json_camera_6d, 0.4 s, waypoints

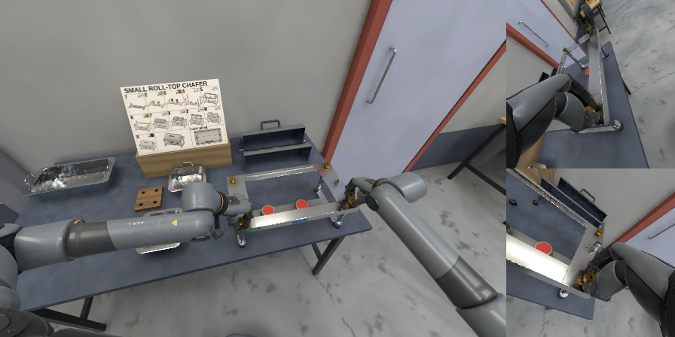R 358 114 716, -1 70 71, -8 -71 70, 16, tips 16 33 122, 25 66 124, 6 65 124, -13 40 61. L -40 177 652, -2 69 72, -83 39 -40, 12, tips 19 -34 122, 25 -58 123, 6 -67 124, -13 -40 59. Base. Camera 779, 0 -70 -71
{"right": {"position": [0.358, 0.114, 0.716], "rotation": [-0.997, 0.047, -0.060, -0.076, -0.710, 0.700], "gripper": 0.016, "thumb": [0.016, 0.033, 0.122], "index": [0.025, 0.066, 0.124], "middle": [0.006, 0.065, 0.124], "ring": [-0.013, 0.040, 0.061]}, "left": {"position": [-0.040, 0.177, 0.652], "rotation": [0.555, 0.605, -0.572, -0.832, 0.389, -0.395], "gripper": 0.012, "thumb": [0.019, -0.034, 0.122], "index": [0.025, -0.058, 0.123], "middle": [0.006, -0.067, 0.124], "ring": [-0.013, -0.040, 0.059]}, "base": [0.000, 0.000, 0.000]}

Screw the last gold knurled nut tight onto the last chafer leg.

{"right": {"position": [0.358, 0.110, 0.717], "rotation": [-0.808, -0.427, 0.406, 0.589, -0.577, 0.566], "gripper": 0.001, "thumb": [0.019, 0.044, 0.119], "index": [0.024, 0.057, 0.122], "middle": [0.006, 0.058, 0.121], "ring": [-0.013, 0.041, 0.058]}, "left": {"position": [-0.044, 0.174, 0.658], "rotation": [-0.110, 0.712, -0.693, -0.994, -0.087, 0.068], "gripper": 0.000, "thumb": [0.015, -0.035, 0.122], "index": [0.025, -0.061, 0.124], "middle": [0.006, -0.062, 0.123], "ring": [-0.013, -0.041, 0.058]}, "base": [0.000, 0.000, -0.001]}
